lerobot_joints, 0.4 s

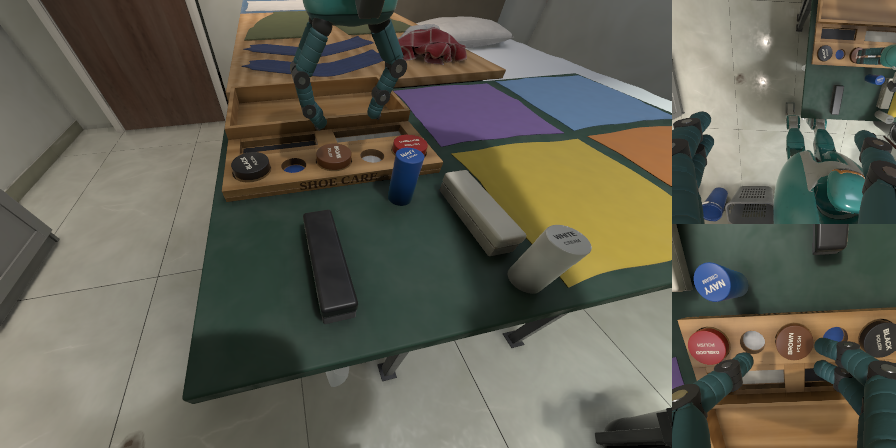R joints 91 42 -86 86 93 -76 -28, 495 -95 900, 1 0 -100, -1 100 0, 56, tips 0 -37 145, 12 36 147, -12 36 147. L joints 114 63 -60 92 -63 116 -26, 400 182 1254, 0 0 -100, 0 -100 0, 126, tips 0 75 145, 12 -74 147, -12 -74 147. Torso joints 486. Base. Head -12 48. Camera 185 -16 1041, 65 -14 -74, -21 -98 0
{"right_j1.pos": 91.4, "right_j2.pos": 42.4, "right_j3.pos": -85.8, "right_j4.pos": 86.3, "right_j5.pos": 92.7, "right_j6.pos": -76.0, "right_j7.pos": -28.3, "right_grip.pos": 44, "right_thumb_x.pos": 0.0, "right_thumb_y.pos": -37.1, "right_thumb_z.pos": 145.5, "right_index_x.pos": 11.5, "right_index_y.pos": 35.7, "right_index_z.pos": 146.7, "right_middle_x.pos": -11.5, "right_middle_y.pos": 35.6, "right_middle_z.pos": 146.6, "left_j1.pos": 113.6, "left_j2.pos": 63.0, "left_j3.pos": -60.0, "left_j4.pos": 92.1, "left_j5.pos": -62.6, "left_j6.pos": 115.7, "left_j7.pos": -26.4, "left_grip.pos": 100, "left_thumb_x.pos": 0.0, "left_thumb_y.pos": 75.1, "left_thumb_z.pos": 145.4, "left_index_x.pos": 11.5, "left_index_y.pos": -74.1, "left_index_z.pos": 146.5, "left_middle_x.pos": -11.5, "left_middle_y.pos": -74.1, "left_middle_z.pos": 146.5, "t1.pos": 486.4, "forward.pos": 0.0, "left.pos": 0.0, "turn_left.pos": 0.0, "pan.pos": -12.0, "tilt.pos": 48.1}

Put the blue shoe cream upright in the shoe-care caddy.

{"right_j1.pos": 89.5, "right_j2.pos": 53.7, "right_j3.pos": -85.7, "right_j4.pos": 102.7, "right_j5.pos": 90.6, "right_j6.pos": -75.0, "right_j7.pos": -23.3, "right_grip.pos": 44, "right_thumb_x.pos": 0.0, "right_thumb_y.pos": -36.9, "right_thumb_z.pos": 145.4, "right_index_x.pos": 11.5, "right_index_y.pos": 35.5, "right_index_z.pos": 146.8, "right_middle_x.pos": -11.5, "right_middle_y.pos": 35.9, "right_middle_z.pos": 146.7, "left_j1.pos": 113.6, "left_j2.pos": 63.0, "left_j3.pos": -60.0, "left_j4.pos": 92.1, "left_j5.pos": -62.6, "left_j6.pos": 115.7, "left_j7.pos": -26.4, "left_grip.pos": 100, "left_thumb_x.pos": 0.0, "left_thumb_y.pos": 75.1, "left_thumb_z.pos": 145.4, "left_index_x.pos": 11.5, "left_index_y.pos": -74.1, "left_index_z.pos": 146.5, "left_middle_x.pos": -11.5, "left_middle_y.pos": -74.1, "left_middle_z.pos": 146.5, "t1.pos": 486.3, "forward.pos": 0.0, "left.pos": 0.0, "turn_left.pos": 0.0, "pan.pos": -12.0, "tilt.pos": 48.0}
